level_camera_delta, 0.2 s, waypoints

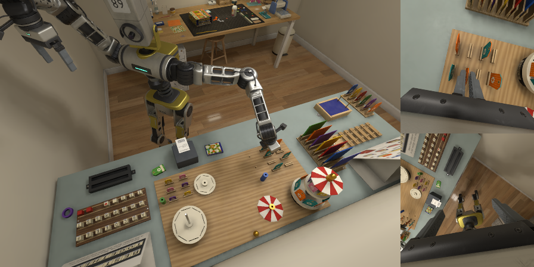R -493 356 556, 0 100 0, -90 0 44, 110. L 358 821 479, 40 91 14, 33 0 -94, 9. Base. Camera 921, -2 82 58, 100 2 0

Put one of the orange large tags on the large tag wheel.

R500500500 L500500500501500499491 B501500500
